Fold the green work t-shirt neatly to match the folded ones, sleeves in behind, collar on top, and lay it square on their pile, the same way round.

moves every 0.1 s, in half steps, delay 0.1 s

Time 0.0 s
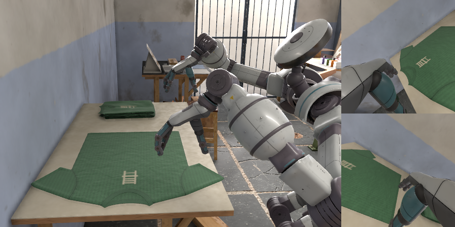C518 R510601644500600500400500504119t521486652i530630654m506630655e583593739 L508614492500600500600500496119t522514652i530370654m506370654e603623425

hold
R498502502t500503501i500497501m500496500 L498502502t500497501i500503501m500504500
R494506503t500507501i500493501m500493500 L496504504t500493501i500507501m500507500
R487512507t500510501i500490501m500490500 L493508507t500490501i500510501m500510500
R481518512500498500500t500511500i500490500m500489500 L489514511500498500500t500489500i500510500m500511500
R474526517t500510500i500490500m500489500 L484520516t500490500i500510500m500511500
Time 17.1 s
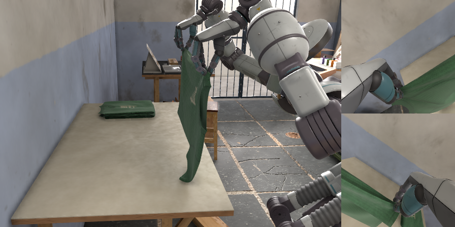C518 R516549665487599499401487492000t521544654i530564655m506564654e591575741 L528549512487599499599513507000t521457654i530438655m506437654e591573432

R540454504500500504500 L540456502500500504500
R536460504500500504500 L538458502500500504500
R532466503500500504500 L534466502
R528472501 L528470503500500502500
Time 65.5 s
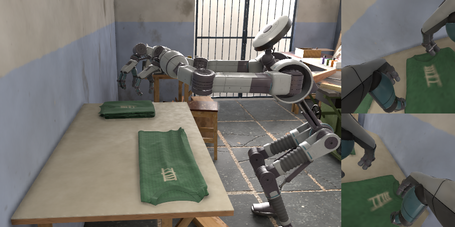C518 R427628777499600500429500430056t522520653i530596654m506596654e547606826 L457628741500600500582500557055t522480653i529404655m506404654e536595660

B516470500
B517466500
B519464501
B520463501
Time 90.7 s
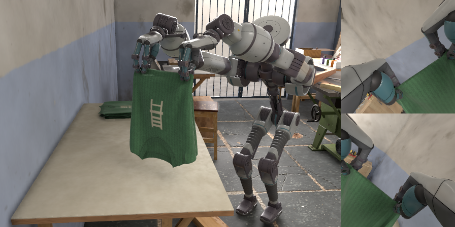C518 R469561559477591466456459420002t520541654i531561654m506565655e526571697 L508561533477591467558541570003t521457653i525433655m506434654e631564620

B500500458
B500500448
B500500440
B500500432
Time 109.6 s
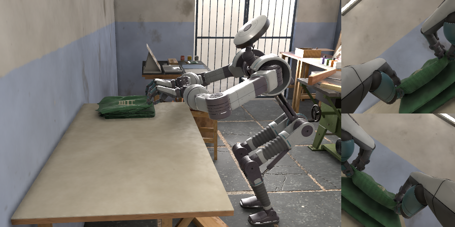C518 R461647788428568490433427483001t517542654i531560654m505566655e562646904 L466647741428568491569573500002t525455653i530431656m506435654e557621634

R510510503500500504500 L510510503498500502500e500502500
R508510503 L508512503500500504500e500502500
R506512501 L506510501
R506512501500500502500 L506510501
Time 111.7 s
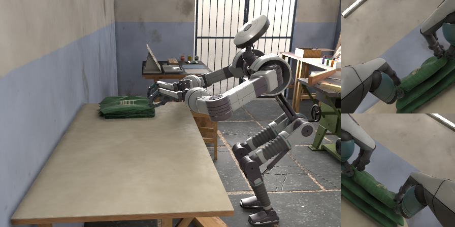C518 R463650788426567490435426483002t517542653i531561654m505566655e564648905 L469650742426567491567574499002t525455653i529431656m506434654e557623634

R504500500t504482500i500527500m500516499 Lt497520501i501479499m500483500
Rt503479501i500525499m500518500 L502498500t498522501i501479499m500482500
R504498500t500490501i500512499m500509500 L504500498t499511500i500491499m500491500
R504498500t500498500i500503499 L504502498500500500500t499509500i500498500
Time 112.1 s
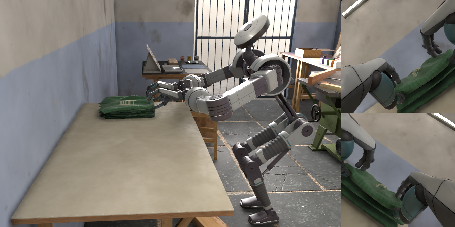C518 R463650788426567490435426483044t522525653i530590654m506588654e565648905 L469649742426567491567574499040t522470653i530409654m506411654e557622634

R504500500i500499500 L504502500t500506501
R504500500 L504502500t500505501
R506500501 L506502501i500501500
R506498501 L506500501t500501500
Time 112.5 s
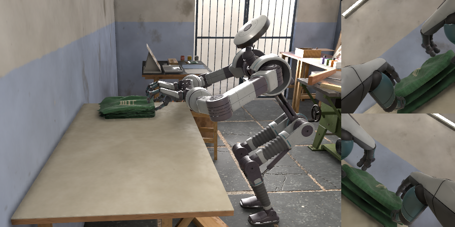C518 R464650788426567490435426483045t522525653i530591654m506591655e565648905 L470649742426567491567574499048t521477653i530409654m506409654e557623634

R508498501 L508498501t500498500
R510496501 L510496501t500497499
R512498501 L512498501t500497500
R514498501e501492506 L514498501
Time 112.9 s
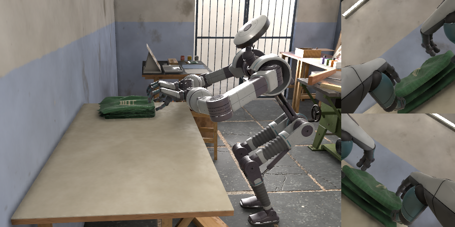C518 R466649788426567490435426483045t522525653i530591654m506591655e566648906 L472649742426567491567574499046t521476653i530409654m506409654e558623634

R516498502500500498500 L516498500500500498500e500494498
R518494500500500496500 L518494500500500496500e500490498
R520490500500500496500 L520490502500500496500e500490498
R524488503500500496500 L524490503500500496500
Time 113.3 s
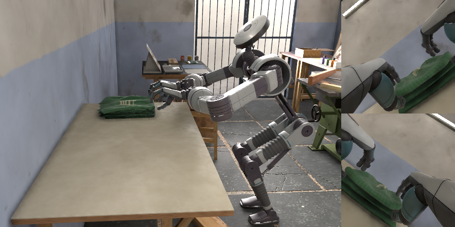C518 R470648789428568490434427483045t522525653i530591654m506591655e566646907 L476648742427568491568573499045t521475653i530409654m506409654e558622633

R528486503501500494500 L528488501501500494500
R530482503501500494500 L530484501501500494500
R530478501503500492500 L530476503501500494500
R528474503503500490500 L530470503501500492500e496478500
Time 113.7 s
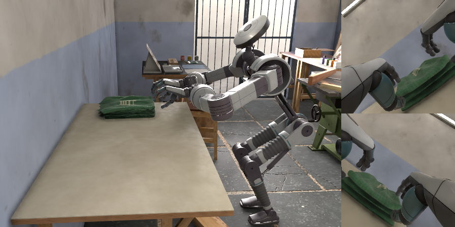C518 R476645789430571491431430483045t522525653i530591654m506591655e566644909 L481646742430570492571571500045t521475653i530409654m506409654e559621632

R526464503501500488500 L526462503501498488500e492466499
R522454502501500486500 L522456502502500484500
R516444502502500484500 L516446502502500482500
R510440499504500482500e467452492 L510440501502500482500e492456501
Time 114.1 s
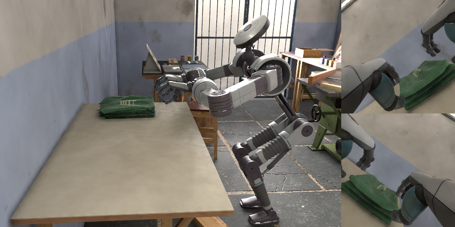C518 R481639790435576491426435482045t522525653i530591654m506591655e565639909 L486639743435575492576565500045t521475653i530409654m506409654e558616632

R502434500504500478500e459446488 L502434500502500480500e490448503
R496430500503500476500e456446481 L496430500503500476500e489444505
R492430499503500474500e456448477 L492428499505500474500e491446507
R488428499505500476500e455448473 L490428499505500476500e491448509
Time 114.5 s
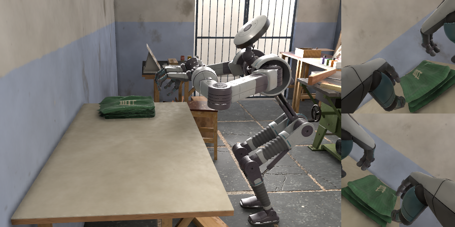C518 R482624790449586493416449481045t522525653i530591654m506591655e555627906 L488624743449586493586551501045t521475653i530409654m506409654e556603632

R484436498504500478500e459452471 L486436499502500478500e489454507
R482444498502500480500 L484446498502500480500e491462509
R484456498502500484500 L484456498504500484500e493470511
R488470501501500490500 L488470499503500490500
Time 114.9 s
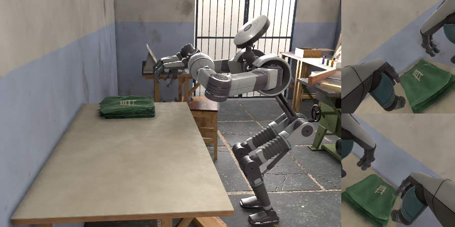C518 R479612789463593495410463479045t522525653i530591654m506591655e547618900 L486612743462593495593538502045t521475653i530409654m506409654e554595634

R494484499501500494500 L492484499500500496500
hold
hold
hold
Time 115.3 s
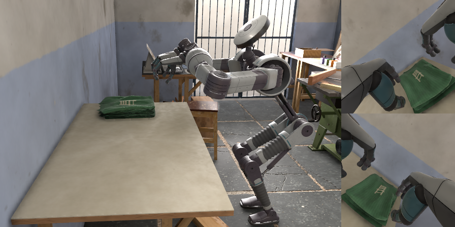C518 R479609789467594495408467479045t522525653i530591654m506591655e546617899 L485609743466594496594535502045t521475653i530409654m506409654e554594635

hold
R494502501t500498500i500502500m500502500 L496500498500500498500t500502500i500498500m500498501
R488502503500502500500t500497500i500504500m500503500 L488502495t500503500i500496500m500497501
R476502503500502498500t500497500 L477502492500498498500i500497500
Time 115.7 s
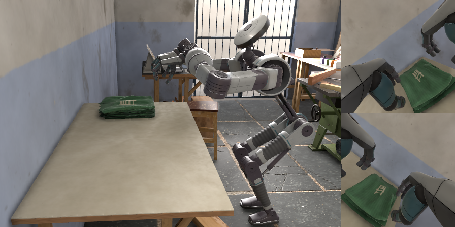C518 R477609790467594495408466479048t521524653i530592654m506593655e545617899 L484609742466594496594534503048t521476653i530408654m506407655e554594635

R467502505500502496500 L469504487500498496500m500498500
R455504505501502494500 L458506481503496494500
R445506508501502494500 L448508476503496494500e502502496
R433510509501502494500 L438510473503496492500
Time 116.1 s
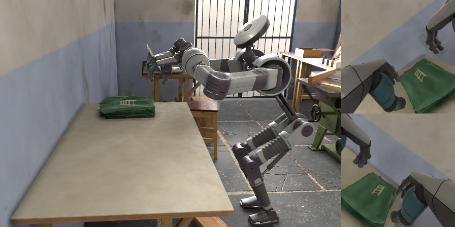C518 R470610791470595496407470480051t521522653i530594654m506594655e544617897 L477610740469595496595531505051t521478653i530406654m506406655e553595635

R426512512501504492500 L431510469501496492500
R422516512499504492500e482496478 L429514468503496492500
R422516512499504492500 L427516466503496492500
R422516514501504492500 L427518466503496492500e493504507
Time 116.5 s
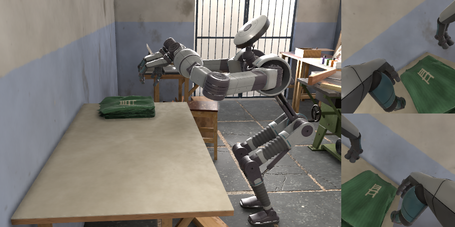C518 R453613794477597497404477483052t521522653i530595654m506594655e540617892 L461613732477597497597524508051t521478653i530406654m506405655e552596637

R424518514501504492500 L429520468503496490500e491500511
R424522514501504492500 L431522469503496490500
R424522514501504492500 L431522469503494492500
R424524514501504492500 L431524469501494494500
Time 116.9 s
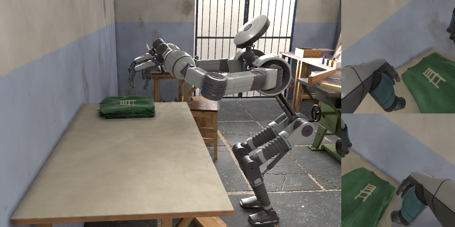C518 R438618797484599498402484485052t521522653i530595654m506594655e535617886 L447617726484599498598516512051t521478653i530406654m506405655e549597640

R426522514501504494500 L431524469501496494500
R428526516501504494500 L431526469501496494500e481504524
R428530516501504494500e479494468 L433530469503496492500e481502524
R428534516501506494500e480494466 L435534471503496494500e481506528
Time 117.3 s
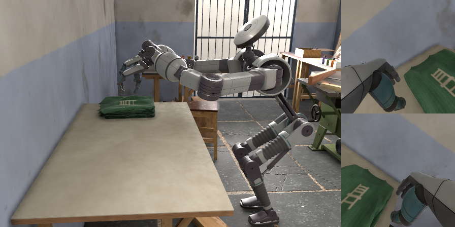C518 R423623800490600499401490488052t521522653i530595654m506594655e530616878 L432623720490600499598510515051t521478653i530406654m506405655e545598645

R428536514501504494500e480496462 L435536471501496494500e479510530
R430536515503504494500 L437538471501496494500e479508532
R434538517503504494500 L439542471501496494500
R442536514500504496500 L446538474501498494500
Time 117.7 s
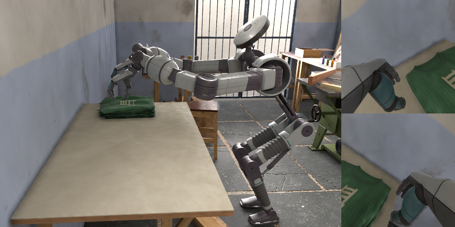C518 R409631803496600500401496491052t521522653i530595654m506594655e526615869 L419631714496600500598504518051t521478653i530406654m506405655e540600652

R450532513500504496500 L454534479500498496500
R461526510 L463526484500498498500
R469520509502502498500 L471522487500498498500
R477514506 L481514490
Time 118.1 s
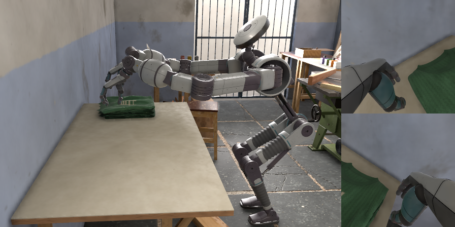C518 R400637806500600500400500493052t521522653i530595654m506594655e523614862 L411637710500600500598500519051t521478653i530406654m506405655e537602659

R486508503 L486508495500498500500
R494504501
L498500500
hold
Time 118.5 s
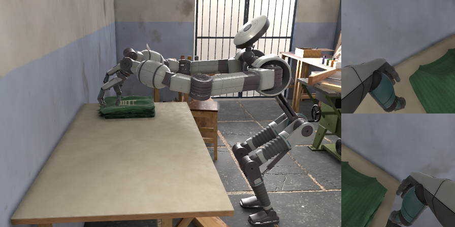C518 R398638806499600500400499493052t521522653i530595654m506594655e522614860 L409638709500600500598500520051t521478653i530406654m506405655e536603660

hold
hold
R500504500 L500504500
R500508500 L500508500
R500510500 L500510500
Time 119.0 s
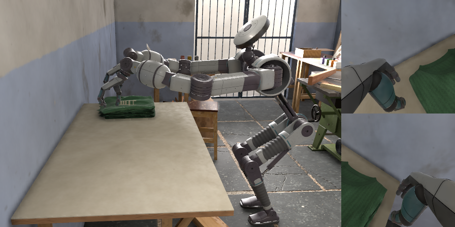C518 R398638806499600500400499493052t521522653i530595654m506594655e522615861 L409639709500600500598500520051t521478653i530406654m506405655e536603660

R498510500 L500512500
R498512500 L500512500
R500514500 L500512500
R500514500 L500512500
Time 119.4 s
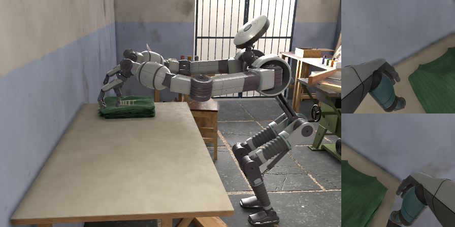C518 R398641806499600500400499493052t521522653i530595654m506594655e522616861 L409641709500600500598500520051t521478653i530406654m506405655e536604660

R500512500 L500514500
R500512498500500498500 L500512500
R500512498 L498512500
R498512500 L498512500
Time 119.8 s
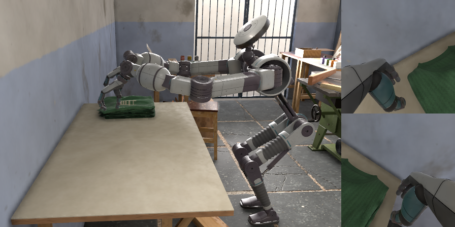C518 R398643806500600500400500493052t521522653i530595654m506594655e522617860 L409643709500600500598500520051t521478653i530406654m506405655e536606660

R498512500 L498512500e500498500
R500510500 L500510500
R500510500 L500510500
R500512500 L500512500
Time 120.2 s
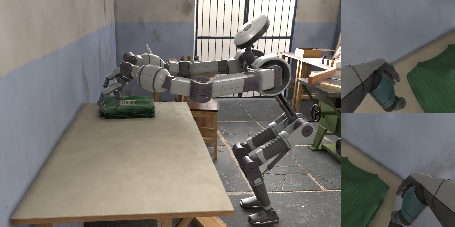C518 R398645806500600500400500493052t521522653i530595654m506594655e522618860 L409646709500600500598500520051t521478653i530406654m506405655e537606660

R498514498 L498512500
R500512498 L498512500498502500500
R500512500 L500512500
R500512500e502500504 L500510500500500500500
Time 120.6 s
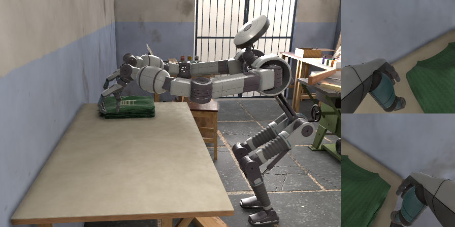C518 R398648806500600500400500493052t521522653i530595654m506594655e523619860 L409648709500600500598500519051t521478653i530406654m506405655e537607660

R500512500498500500500 L500512500
R498510498 L498512500
R500512498 L498512502
R500512496 L498512504
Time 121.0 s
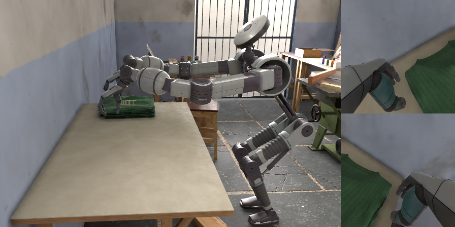C518 R398651805500600500400500493052t521522653i530595654m506594655e523620860 L409651709500600500598500519051t521478653i530406654m506405655e536609660

R500510496 L499512506
R499510494 L499510506
R499510494 L499508506
R501508494 L499508506
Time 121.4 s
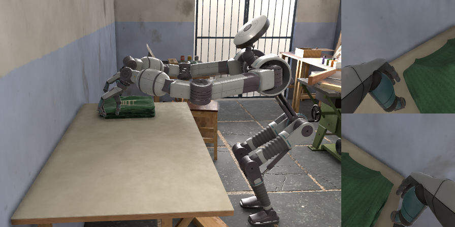C518 R398653805500600500400500493052t521522653i530595654m506594655e523621860 L408653710500600500598500519051t521478653i530406654m506405655e536610661

R500506496 L499506506
R500502496
R500502496 L500500504
R501500494 L499500506
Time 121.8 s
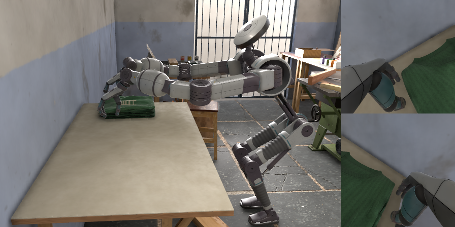C518 R398654804500600500400500493052t521522653i530595654m506594655e523622859 L408654711500600500598500519051t521478653i530406654m506405655e536610661

R499500492 L499500508
R499500488 L499500510
R501500488 L499502512
R501500488 L499502512
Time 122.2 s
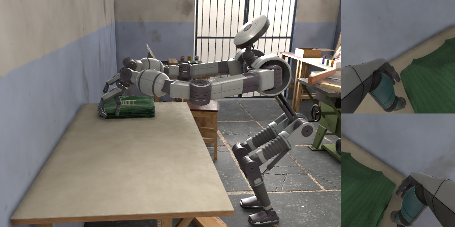C518 R398654802500600500400500493052t521522653i530595654m506594655e522622858 L408654713500600500598500519051t521478653i530406654m506405655e535610663

R501502488 L499500512
R501502486 L499500512
R501502488 L499500512
R501500488 L499502512
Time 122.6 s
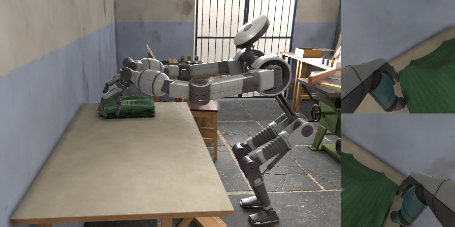C518 R398654799500600500400500493052t521522653i530595654m506594655e522622857 L408654715500600500598500519051t521478653i530406654m506405655e535610664

R501500488 L499500512
R501500488 L499500512
R501502488 L499500512
R501502488 L499502512e497492506
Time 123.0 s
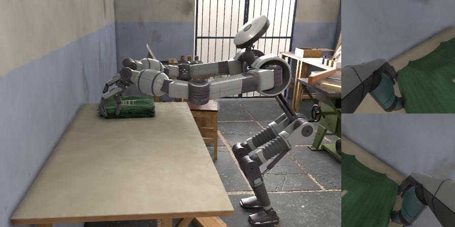C518 R398654797500600500400500493052t521522653i530595654m506594655e522622856 L408655718500600500598500520051t521478653i530406654m506405655e534611665

R501502486 L499502512
R501500488 L499500512
R501502488i500499501 L501502512
R499502488 L499502512
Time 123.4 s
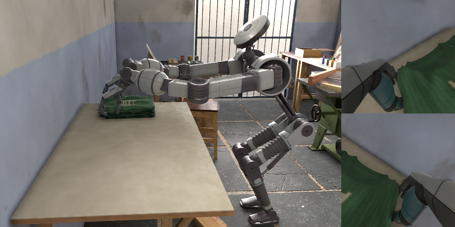C518 R398654795500600500400500493052t521522653i529594654m506594655e521622854 L407655720500600500598500520051t521478653i529406654m506405655e533610667

R500500500 L500500500500500500500
R500502502
L500502498
Ri501500500
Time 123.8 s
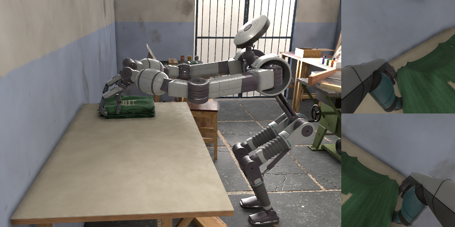C518 R398654794500600500400500493051t521522653i529593655m506594655e521622854 L407655720500600500598500520052t521478653i529406654m506405655e533610667

R500504500 Li501500501
Ri501501500
hold
Ri501501499
hold
Li501500500
R500502502 L500502500i501500499
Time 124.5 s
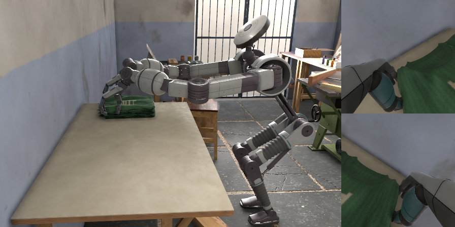C518 R398654794500600500400500493052t521522653i530594654m506594655e521622854 L408655720500600500598500520052t521478653i530406655m506405655e534610667

R500502504 L500502496
R497502508 L501502492
R497502512i500500501 L501500488i500501500
R498500516 L500500484500502500500
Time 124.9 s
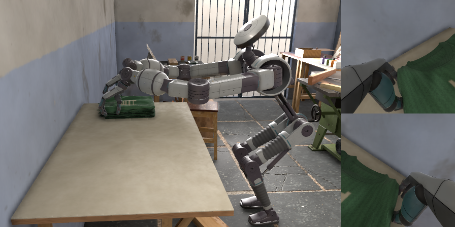C518 R398655796500600500400500493052t521522653i531594654m506594655e522622855 L408655719500600500598500520052t521478653i531406654m506405655e534610666

R500498518 L500498482i499500500
R500498520i499500500 L502498480
R498500520 L502498480
R498500520 L502500480
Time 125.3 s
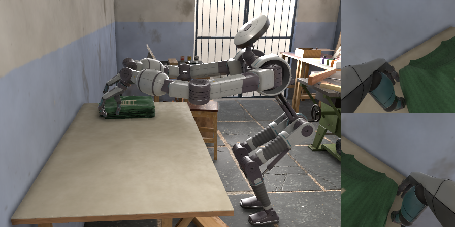C518 R398654800500600500400500493052t521522653i530595655m506594655e522623857 L408654715500600500598500519052t521478653i530406654m506405655e535610663

R498498518 L502500482
R498498516502498500500 L502500484
R499500514 L501500486
R499500510 L501500490
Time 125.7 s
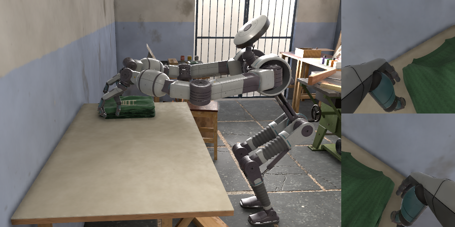C518 R397654803500600500400500492052t521522653i530595655m506594655e523622858 L408654712500600500598500519052t521478653i530406654m506405655e536610662

R499500506 L501500494
R500500502
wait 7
L500500502
R500498498
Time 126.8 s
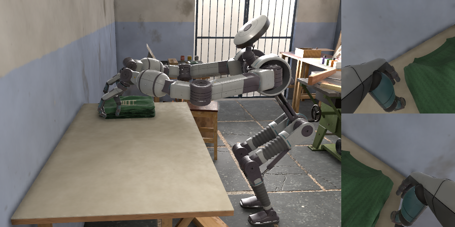C518 R397654804500600501400500492052t521522653i530595655m506594655e523622859 L408654711500600500598500519052t521478653i530406654m506405655e536610661

R500496498 L500498502
R500494496 L500494504
R501494494 L499492506
R501492494 L499490506502500500500
